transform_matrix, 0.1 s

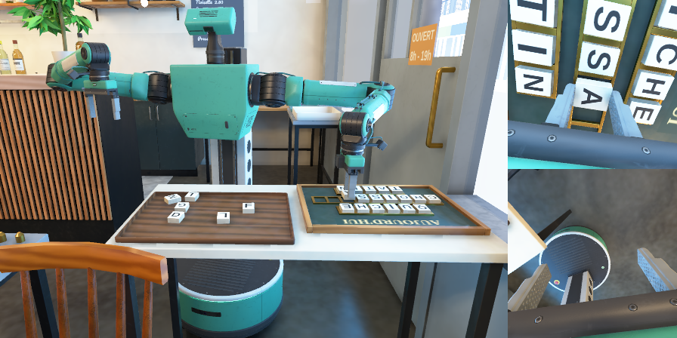R 387 -299 255, 0 0 -100, -18 -98 0, 110. L 389 558 48, 0 0 -100, 98 22 0, 43. Base. Camera 1423 530 429, -92 -25 -30, -26 97 -1
right matrix: 0.983 -0.184 0.000 0.387 -0.184 -0.983 0.002 -0.299 0.000 -0.002 -1.000 0.255; gripper: 0.110
left matrix: -0.221 0.975 0.001 0.389 0.975 0.221 0.001 0.558 0.001 0.002 -1.000 0.048; gripper: 0.043
base: 0.000 0.000 0.000

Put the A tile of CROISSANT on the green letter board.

right matrix: 0.983 -0.184 0.000 0.387 -0.184 -0.983 0.003 -0.299 -0.001 -0.003 -1.000 0.255
left matrix: -0.222 0.975 0.003 0.389 0.975 0.222 0.001 0.558 0.001 0.003 -1.000 0.040; gripper: 0.034
